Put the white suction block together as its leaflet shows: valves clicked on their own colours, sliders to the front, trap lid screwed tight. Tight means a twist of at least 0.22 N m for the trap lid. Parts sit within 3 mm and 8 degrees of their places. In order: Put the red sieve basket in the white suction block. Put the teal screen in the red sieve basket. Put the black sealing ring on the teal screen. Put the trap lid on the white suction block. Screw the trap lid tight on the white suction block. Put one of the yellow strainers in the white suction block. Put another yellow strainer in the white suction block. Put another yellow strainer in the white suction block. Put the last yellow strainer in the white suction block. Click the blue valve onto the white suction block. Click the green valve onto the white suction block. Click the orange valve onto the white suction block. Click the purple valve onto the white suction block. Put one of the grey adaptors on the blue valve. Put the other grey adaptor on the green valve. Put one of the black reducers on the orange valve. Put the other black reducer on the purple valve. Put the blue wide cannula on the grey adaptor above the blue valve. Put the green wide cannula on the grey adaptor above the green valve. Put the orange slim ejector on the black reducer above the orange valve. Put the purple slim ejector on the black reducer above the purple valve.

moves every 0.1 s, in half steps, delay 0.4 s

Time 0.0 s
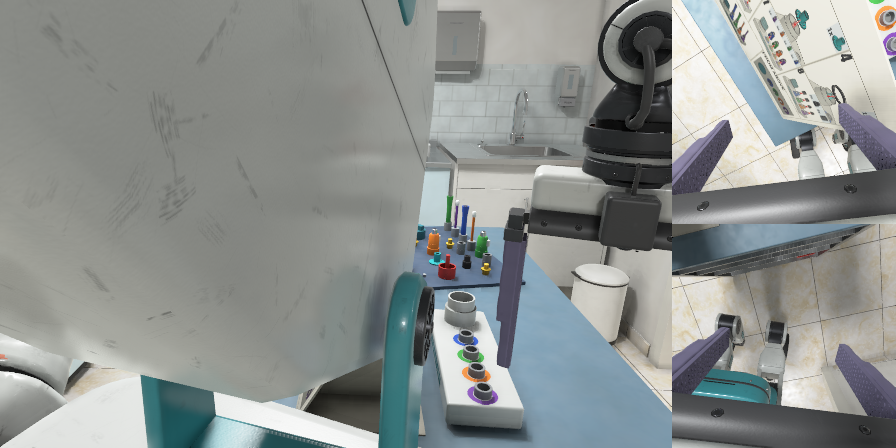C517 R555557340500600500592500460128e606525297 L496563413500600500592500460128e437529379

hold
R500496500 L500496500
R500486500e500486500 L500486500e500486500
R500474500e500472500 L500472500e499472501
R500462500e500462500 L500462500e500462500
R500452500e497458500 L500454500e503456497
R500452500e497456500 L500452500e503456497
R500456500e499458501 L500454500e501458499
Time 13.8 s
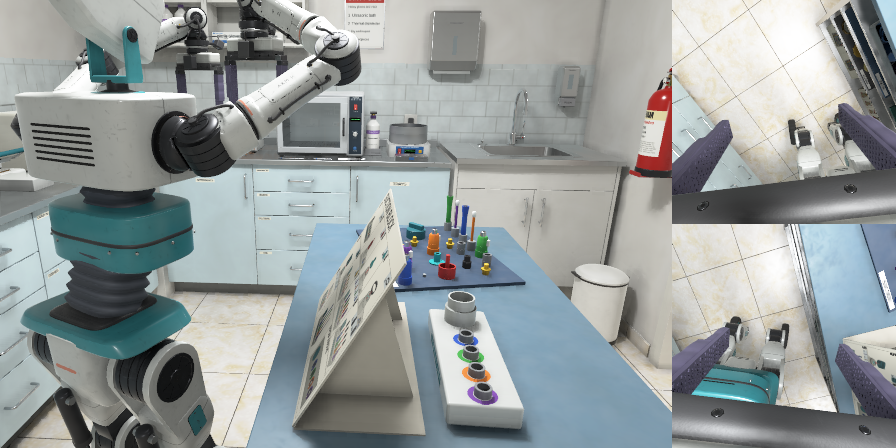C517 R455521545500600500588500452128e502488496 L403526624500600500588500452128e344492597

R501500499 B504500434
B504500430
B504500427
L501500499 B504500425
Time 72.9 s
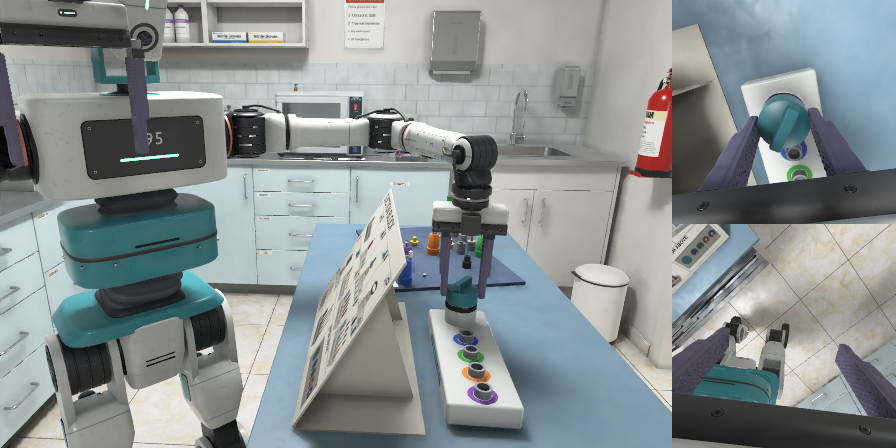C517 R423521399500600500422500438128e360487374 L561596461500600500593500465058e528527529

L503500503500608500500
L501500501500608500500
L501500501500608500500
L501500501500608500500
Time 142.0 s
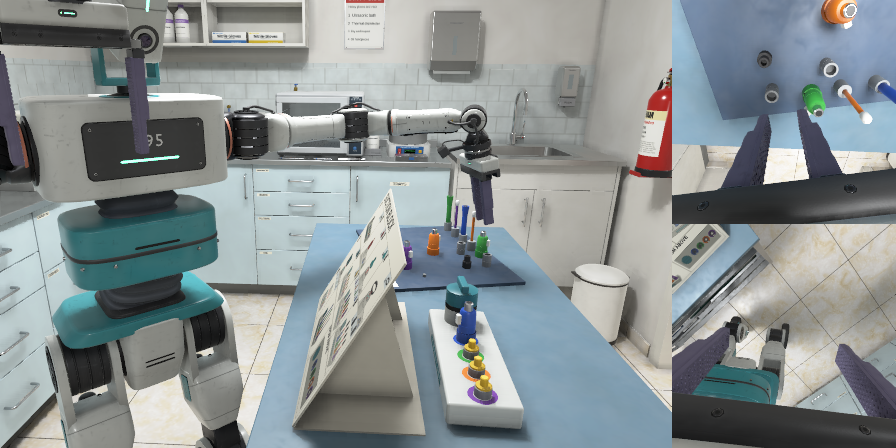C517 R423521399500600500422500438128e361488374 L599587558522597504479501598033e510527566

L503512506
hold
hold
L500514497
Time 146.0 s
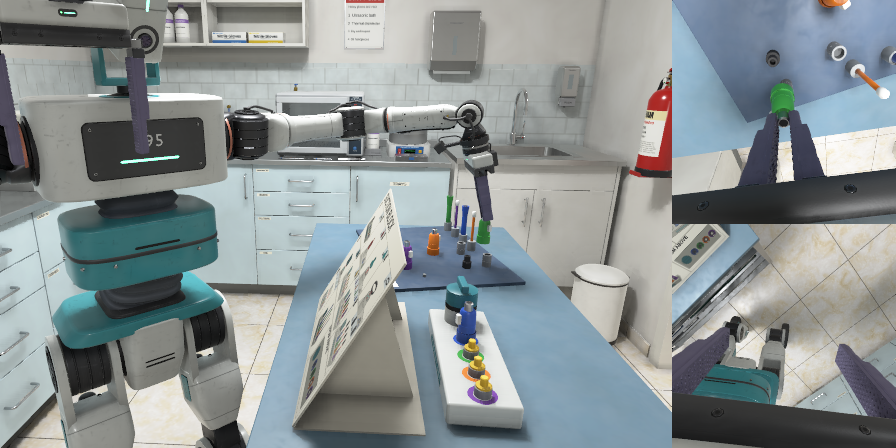C517 R423521399500600500422500438128e361488374 L596582543524597497513500599014e508526569

L477476428500536500500
L477476428500536500500
L476476430499536501500
L476476430499536501500
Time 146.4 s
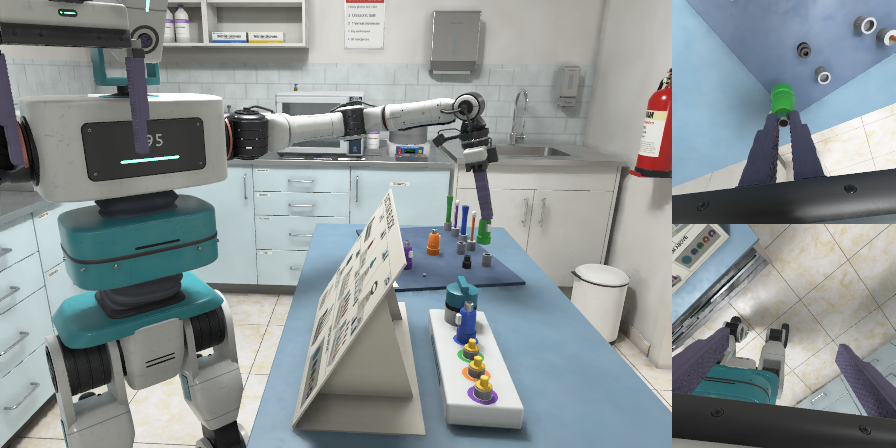C517 R423521399500600500422500438128e361488374 L591577527522597490541500591014e510526567

L477476428500538500500
L476476430500538500500
L476476430499536501500
L476476430499536501500
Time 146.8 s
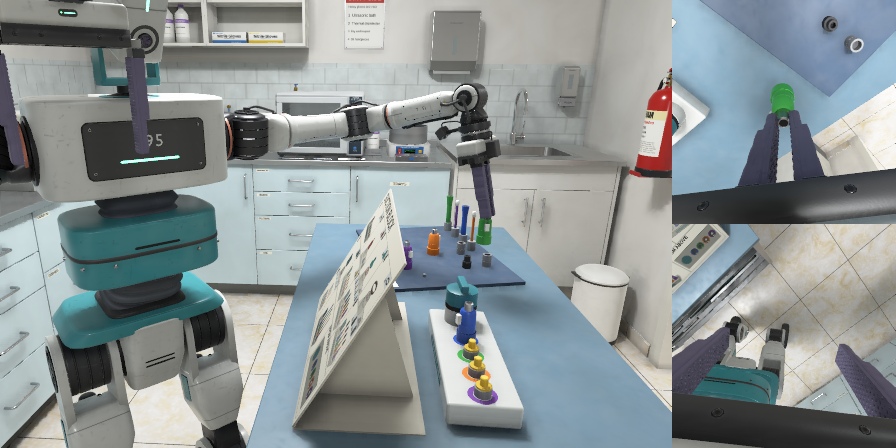C517 R423521399500600500422500438128e361488374 L586572511519597484564500577014e514526562

L476476430500536500500e521492458
L476476430500536500500e520490457
L476476430500536500500e520488454
L477476431500536500500
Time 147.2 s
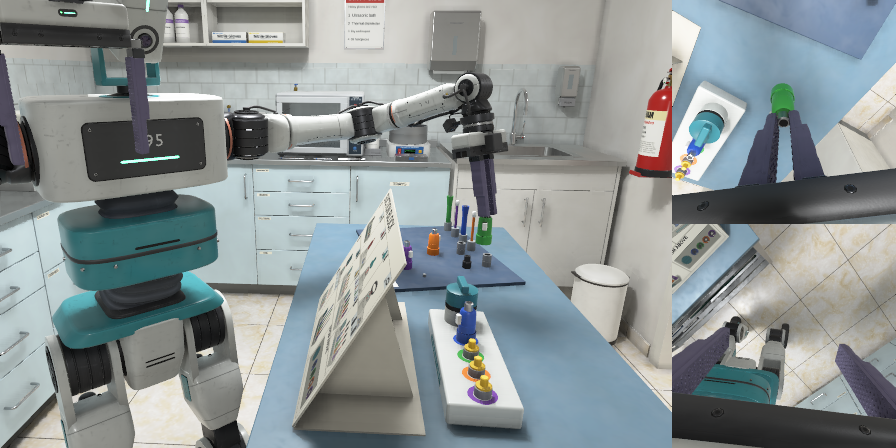C517 R423521399500600500422500438128e361488374 L580566496513597479583500556014e519526555

L476476433500536500500
L474478431500538500500
L476476430500538500500
L476476430500536500500
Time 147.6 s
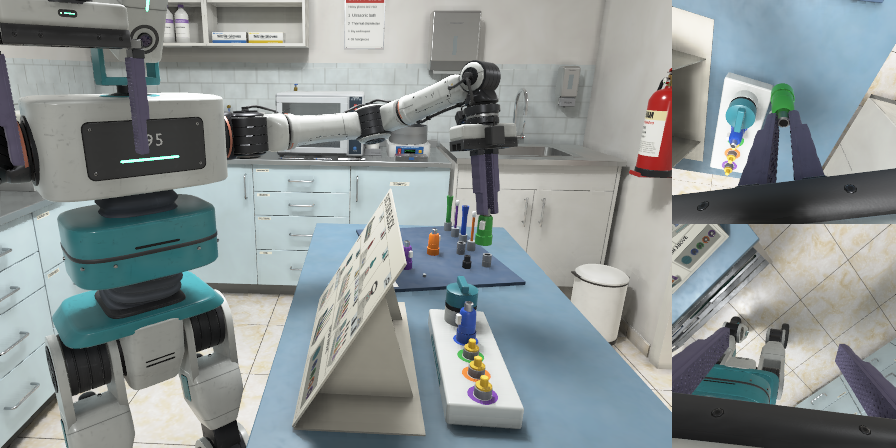C517 R423521399500600500422500438128e361488374 L575561480507597477595500530014e523524545

L474476431500536500500
L476476433499536499500
L476476433499536499500
L476476433500536500500
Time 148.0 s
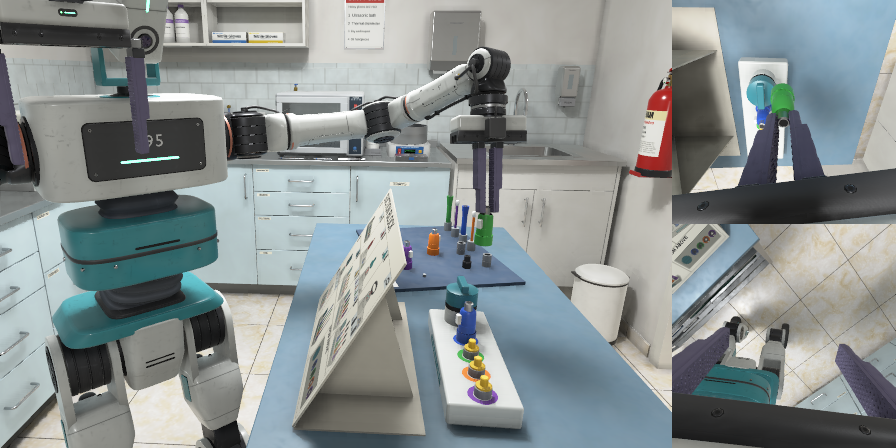C517 R423521399500600500422500438128e361488374 L570556465500597476600500502014e527521532

L477476431500536500500
L477480431500536500500
L476498435500534500500
L477518440499532499500
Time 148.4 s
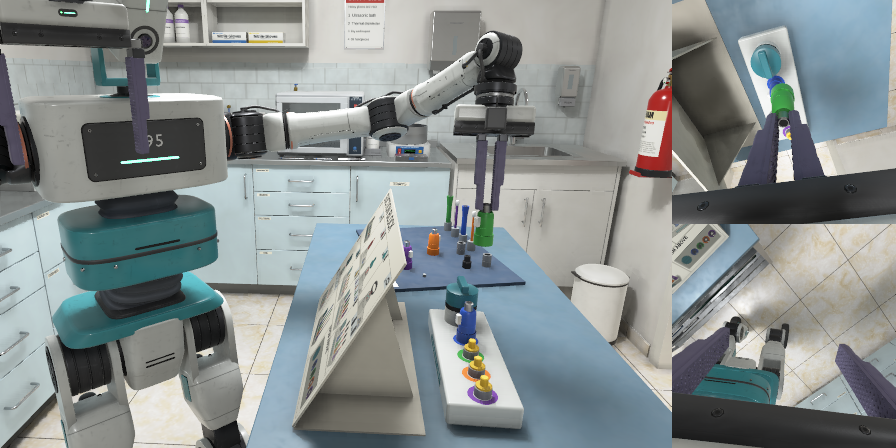C517 R423521399500600500422500438128e361488374 L564550450494597477597500474014e528517517

L486536456499524499500
L493546474500514500500
L496546487500508500500
L498544491
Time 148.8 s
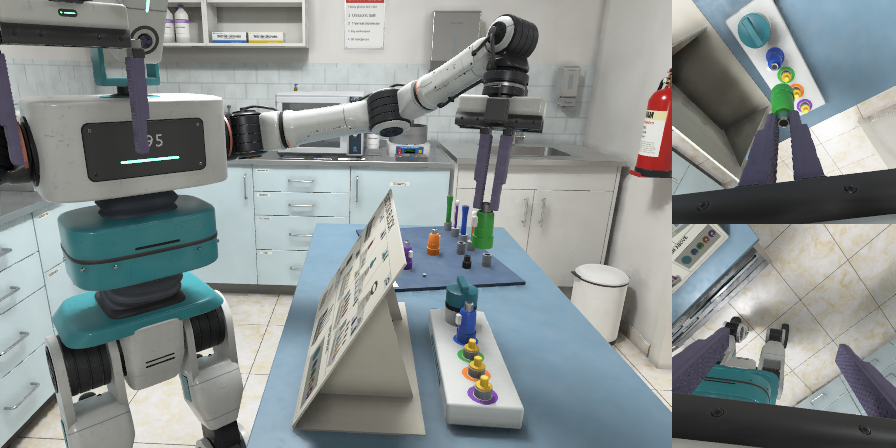C517 R422521399500600500422500438128e361488374 L559548435487597480586501449014e527515502

L497542494500502500500
L499544496500502500500
L499544496500502500500
L500542497499502501500
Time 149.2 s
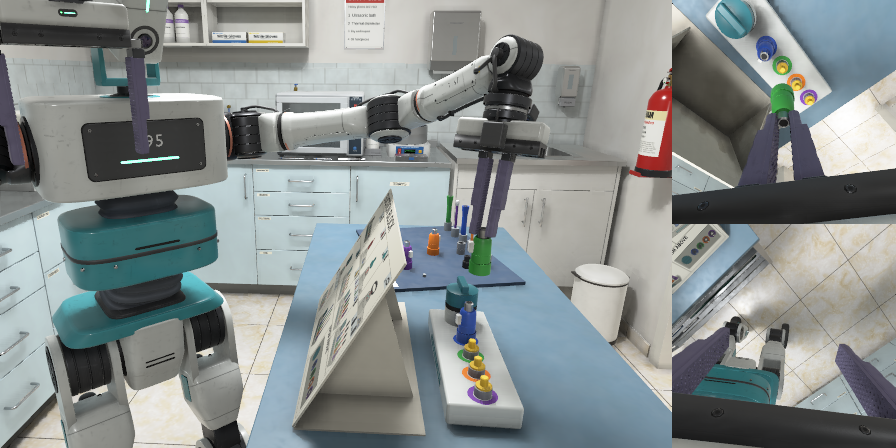C517 R423521399500600500422500438128e361488374 L558558430486597481580500440014e527519500

L499542499
L500542500
L500544500
L500544500
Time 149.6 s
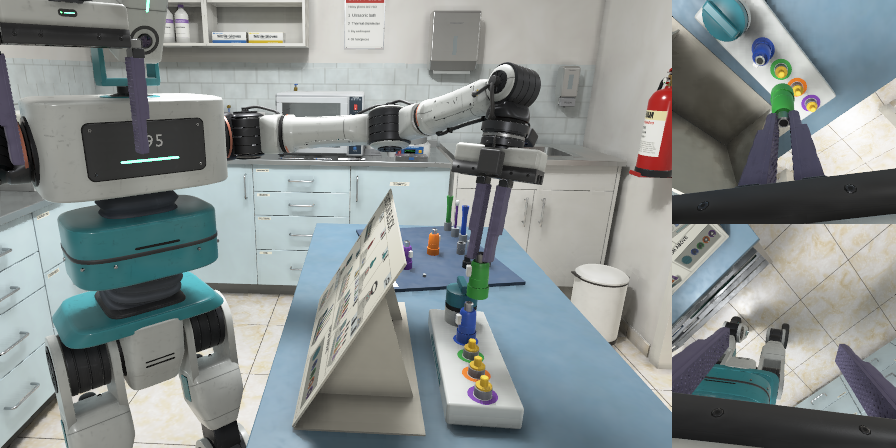C517 R423521399500600500422500438128e361488374 L557568429485597481579500439014e527524502

L500542500
L500542500
L500540500
L500536500
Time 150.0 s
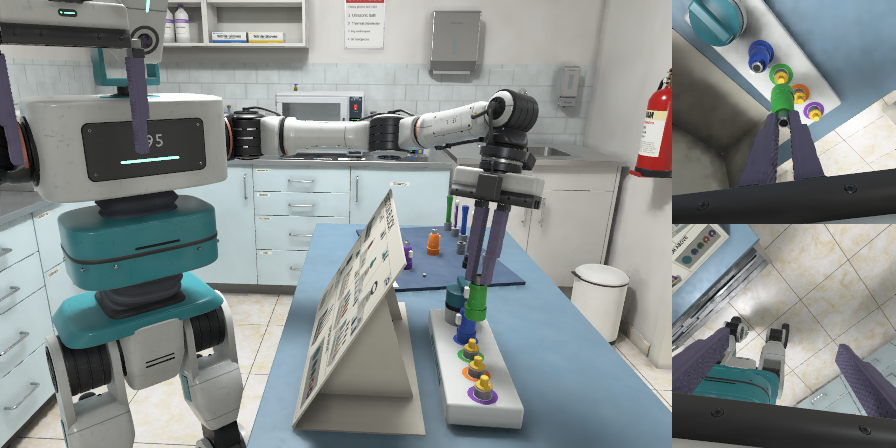C517 R423521399500600500422500438128e361488374 L557577429485597481579501439014e528528503

L500520500
L500506500
hold
hold
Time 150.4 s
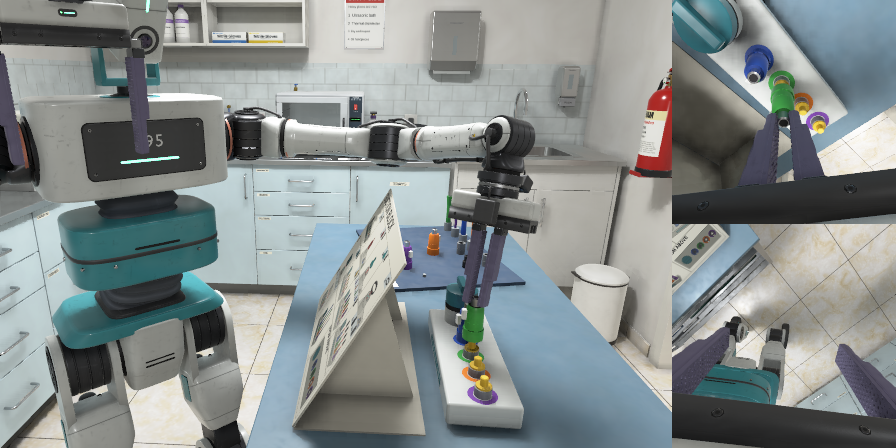C517 R423521399500600500422500438128e361488374 L557586428485597481579501439014e528532504

Le501488501
hold
Le501480504
Le503474503
hold
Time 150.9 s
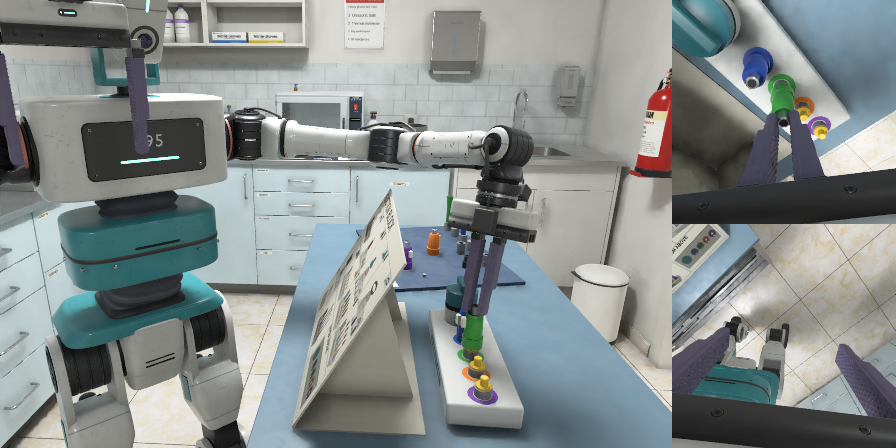C517 R423521399500600500422500438128e361488374 L557588428485597481579501439014e528531505

hold
hold
L501502501
L500506503
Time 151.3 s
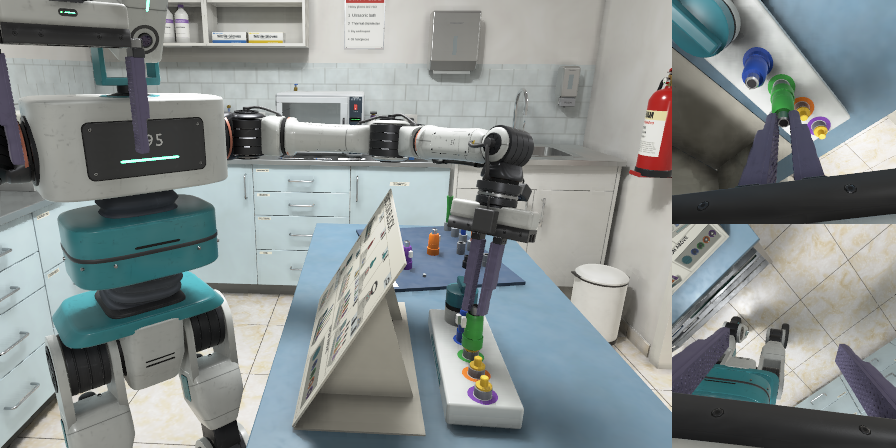C517 R423521399500600500422500438128e361488374 L557588428485597481579500439014e528528505

L500506503
L501506501
L500506500
L500506500
L500504500
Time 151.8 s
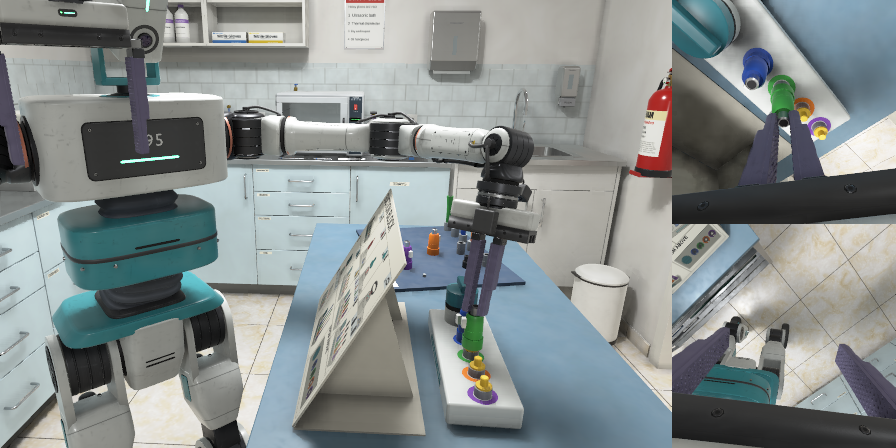C517 R423521399500600500422500438128e361488374 L557589429485597481579500439014e528528506

L500504500
hold
hold
hold
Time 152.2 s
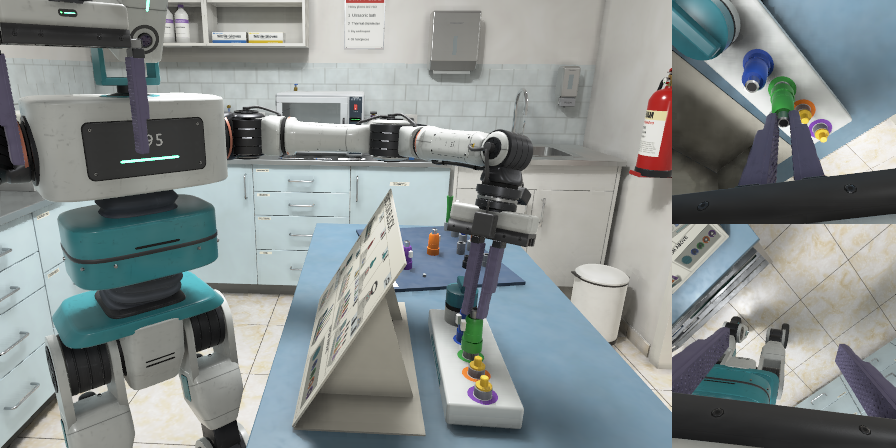C517 R423521399500600500422500438128e361488374 L557590429485597481579501439014e528528506

L500508500
L500514500
L500518500
L500522500
L499524499
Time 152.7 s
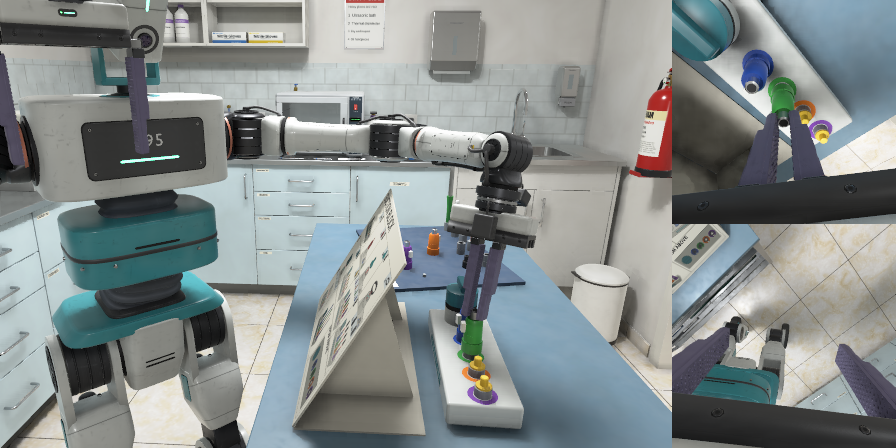C517 R423521399500600500422500438128e361488374 L557590429485597481579500439014e528529506

L500528500
hold
hold
hold
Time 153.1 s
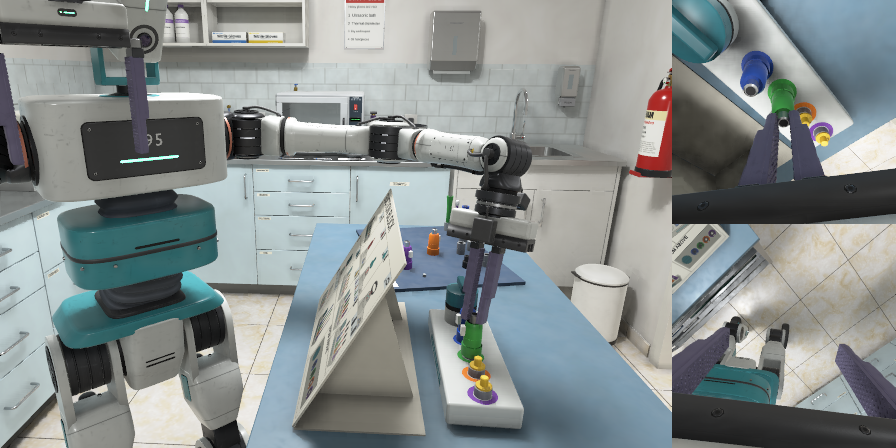C517 R422521399500600500422500438128e361488374 L557592429485597480579500439014e528530506

L500510500
L499502501
L499498501
L500496500
L500494500
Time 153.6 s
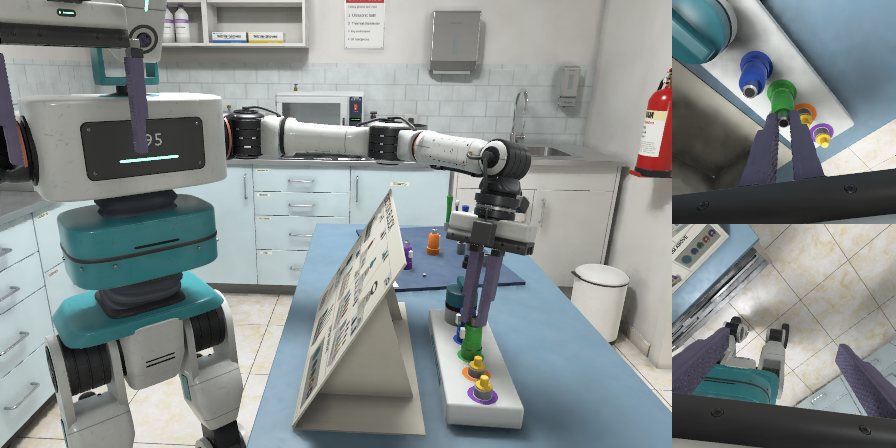C517 R422521399500600500422500438128e361488374 L557593429485597480579500439014e528530506

hold
hold
L499494501501500499515
L499494501501500499509
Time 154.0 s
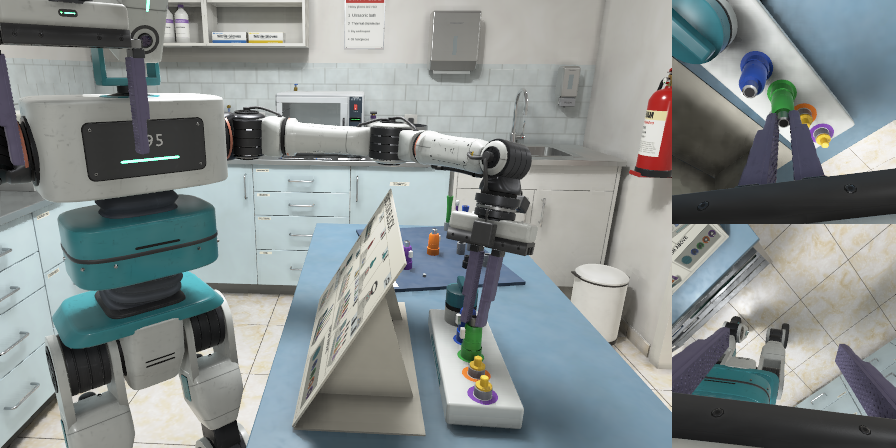C517 R423521399500600500422500438128e361488374 L557593429485597481579500439014e528530506

hold
hold
hold
hold
L501488501
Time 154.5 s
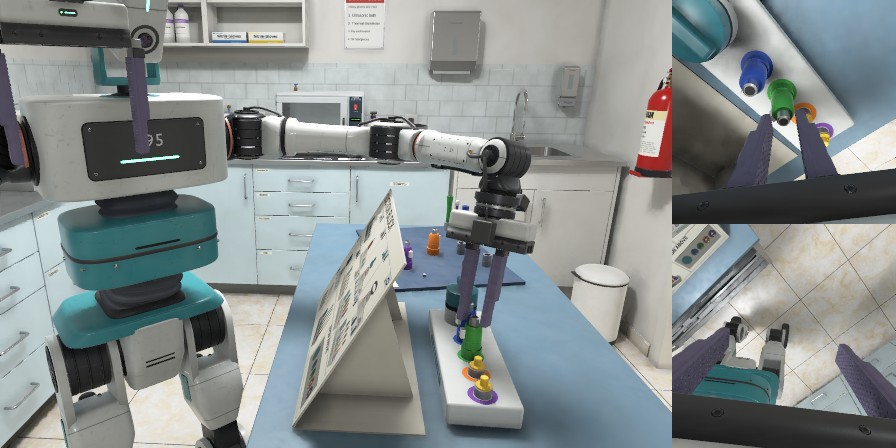C517 R422521399500600500422500438128e361488374 L557592429485597481579500439029e528529506

L501464504
L502450526500498500500
L505454564501494499500
L509470592503492497510
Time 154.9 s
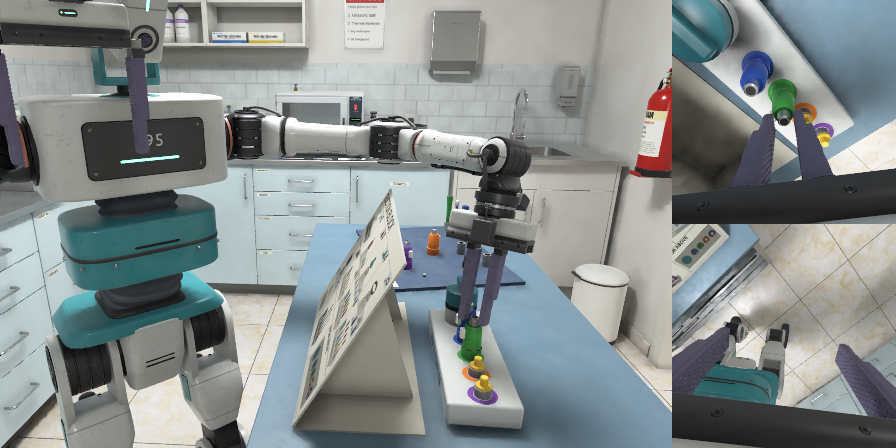C517 R423521399500600500422500438128e361488374 L557592429485597482579501439023e528529506

L510488608506492497500
L510500611506492497500e492494592
L510506608504492499500
L508506609504490499500
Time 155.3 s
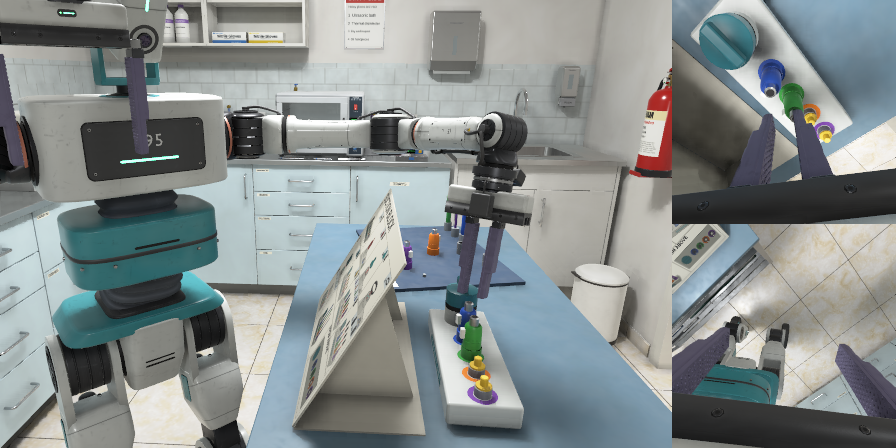C517 R423521399500600500422500438128e361488374 L558582441487598482581500442023e529526518

L510506611506490497500
L510506611506490497500
L510506611507492499500
L510506611506492500500
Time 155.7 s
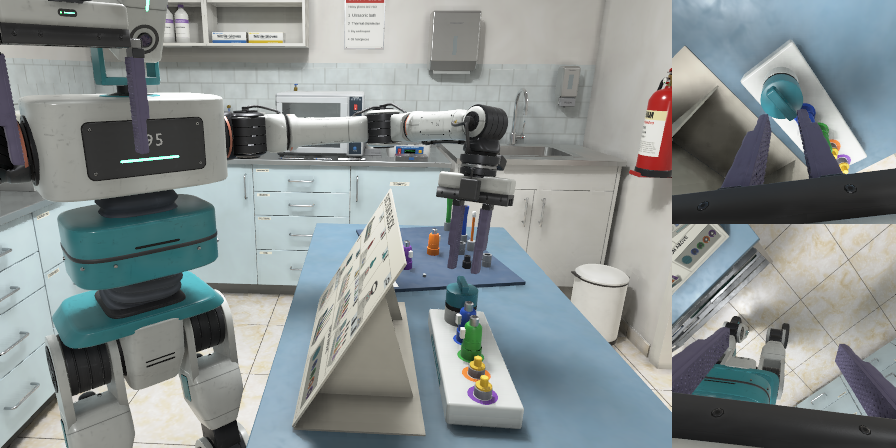C517 R423521399500600500422500438128e360488374 L560583465491598484585499448033e526526538

L510506608504490499500
L510506608506490497500
L510506611506492497500
L510506611507490499500
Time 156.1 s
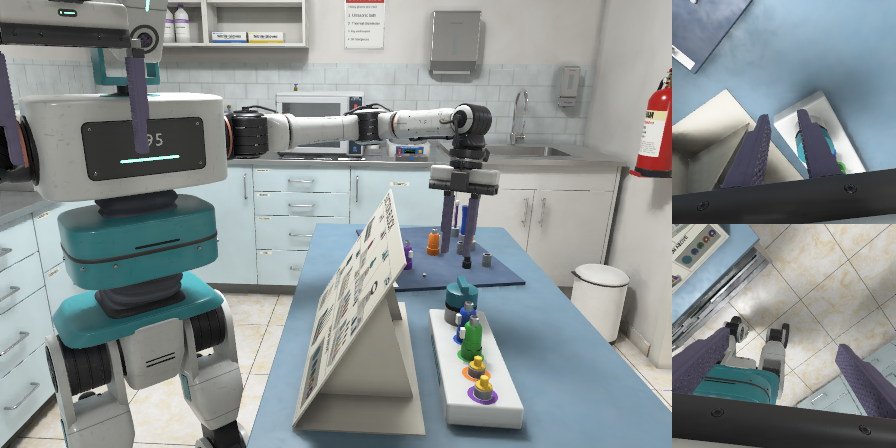C517 R423521399500600500422500438128e360488374 L562584490494599487589500454033e518527555

L510506611507490499500e463506545
L510504608506490497500e464508541
L510504608506490497500e465504538
L510506611506492497500e466500531
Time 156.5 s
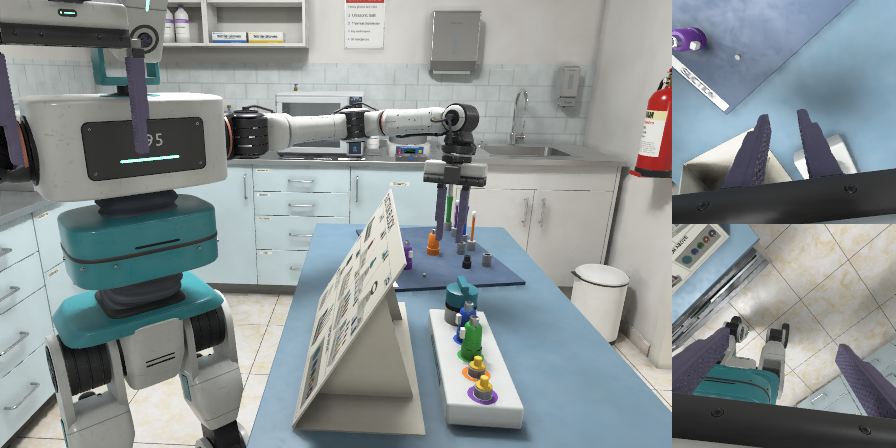C517 R423521399500600500422500438128e361488374 L564585514496599491592500461033e509527568

L510506611507492499500e469502526
L510506611507490499500e474502522
L510506608506490497500e477500519
L507510599506492497500e482498516
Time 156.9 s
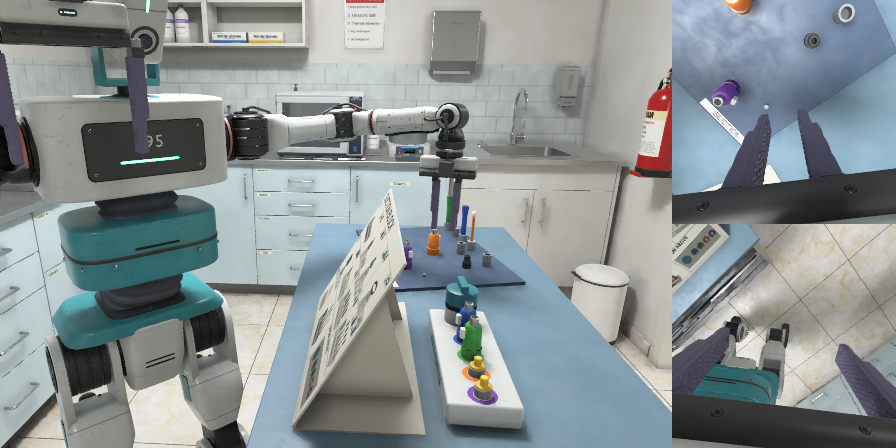C517 R423521399500600500422500438128e361488374 L566586538498600494594499467033e501528576

L507512584504492499500e487500509
L506518560504494499500e494500505
L504526537e497502506
L502524517e497502503
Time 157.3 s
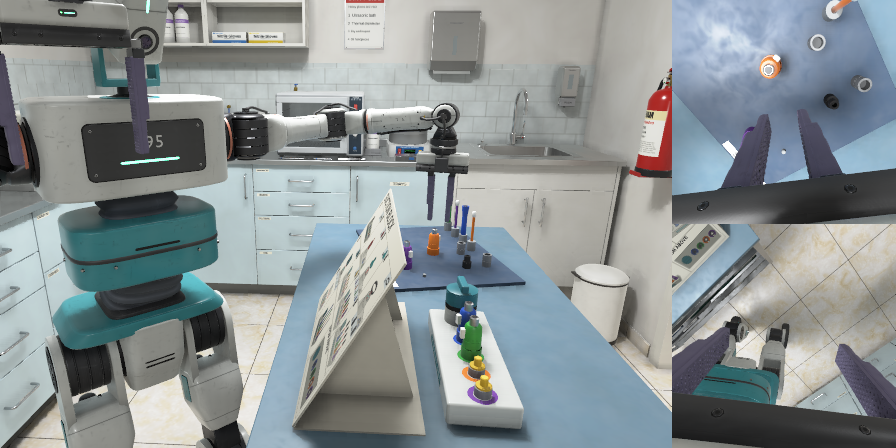C517 R423521399500600500422500438128e361488374 L568588562500600498596500474033e495528580

L500512506e499500501
hold
hold
hold
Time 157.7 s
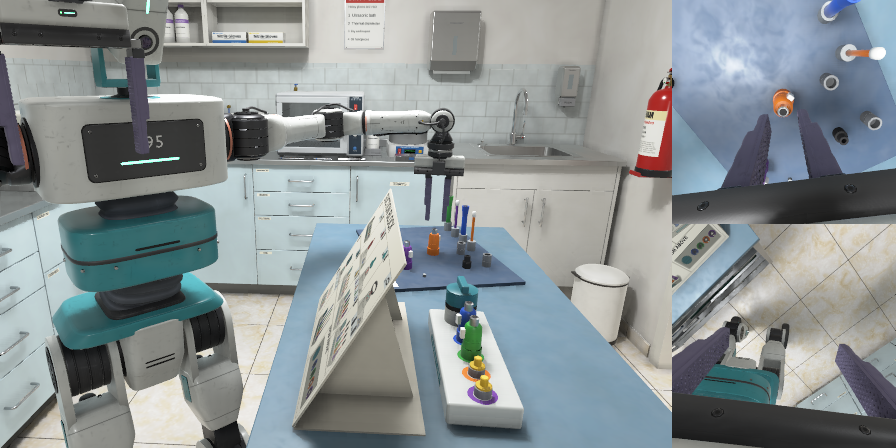C517 R423521399500600500422500438128e361488375 L569593571500600499597500476033e494528581

L500516500
L500530500
L500534500
L500530500
L500522500
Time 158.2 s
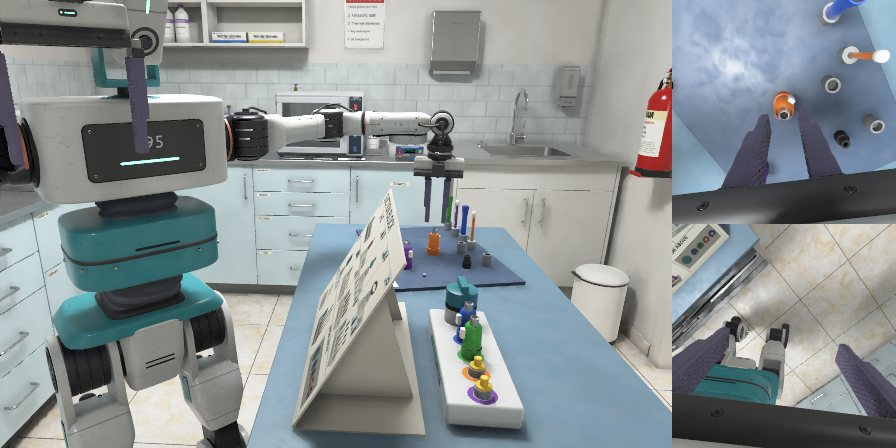C517 R423521399500600500422500438128e361488375 L569593571500600500597500476033e494528581

L500512500
L500506500
hold
hold
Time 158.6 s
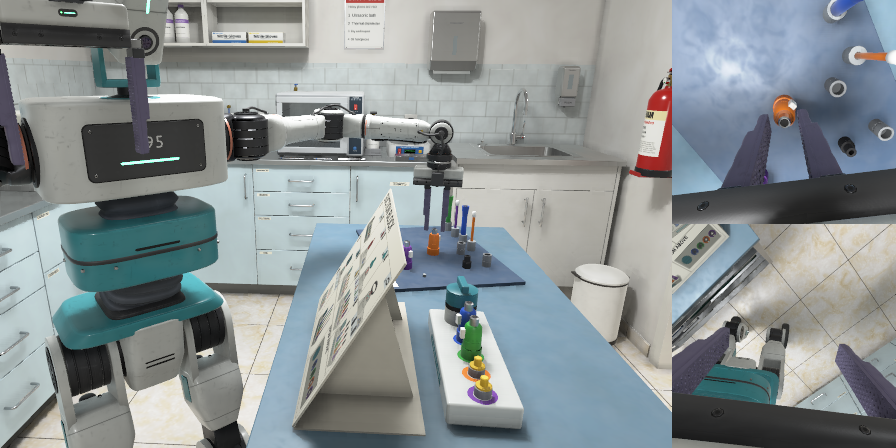C517 R423521399500600500422500438128e361488375 L569600571500600500597500476033e494528581

L501498499500500500467
hold
L500500500
hold
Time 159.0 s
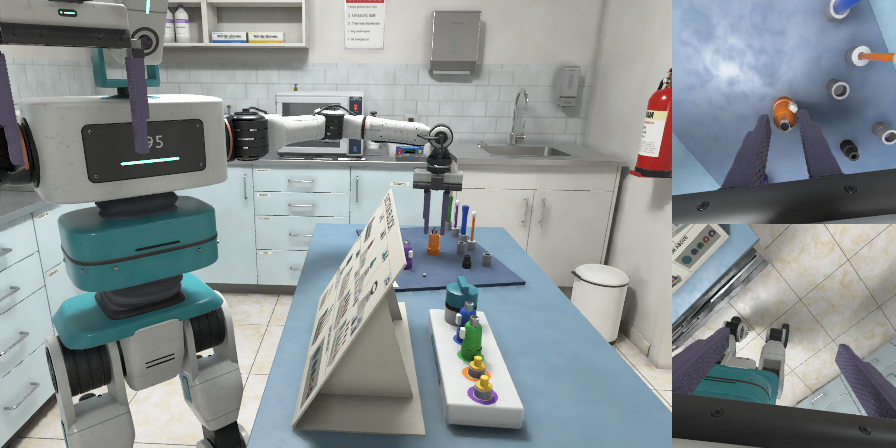C517 R423521399500600500422500438128e361488375 L569602571500600500597500476033e494528581

hold
hold
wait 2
L500498500
L500484500
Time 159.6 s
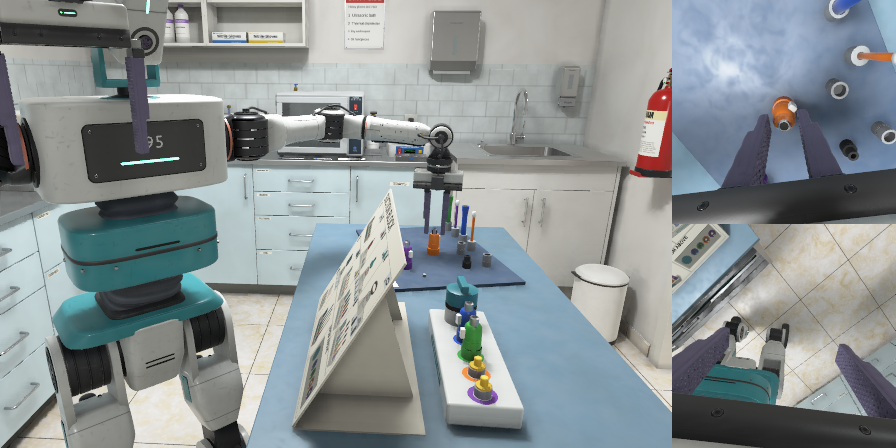C517 R423521399500600500422500438128e361488375 L569602571500600500597500476027e494528581

L500468500
Re501500499 L499464501e500504500
L499470501
L500484500
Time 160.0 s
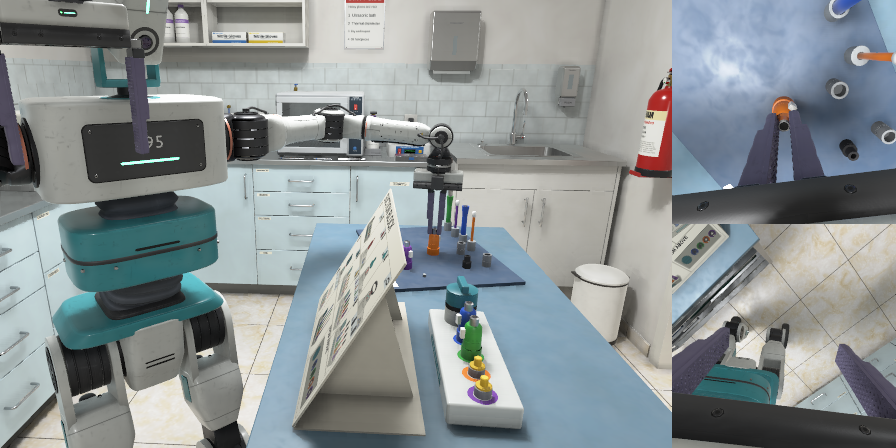C517 R423521399500600500422500438128e361488375 L569601571500600500597500476014e494528581

L500496500
hold
hold
L499478493500496500500
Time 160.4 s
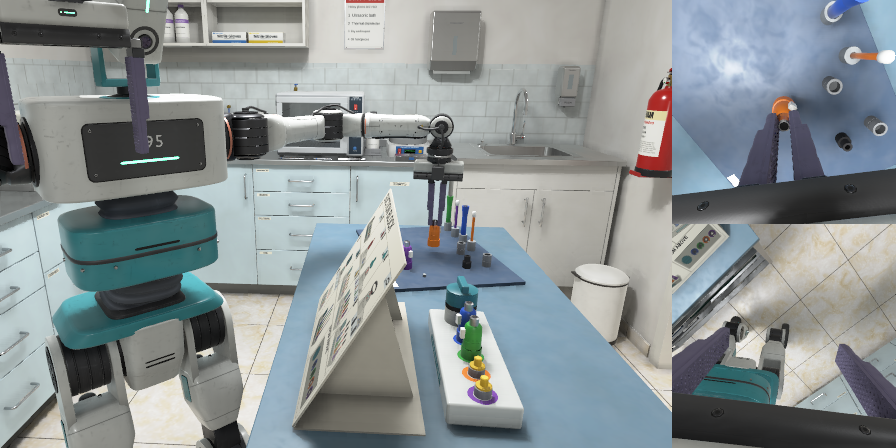C517 R423521399500600500422500438128e361488374 L569594571500600500597500476014e494529581

L495456483500492500500
L489454459500480500500
L483466434500470500500
L480478423500464500500
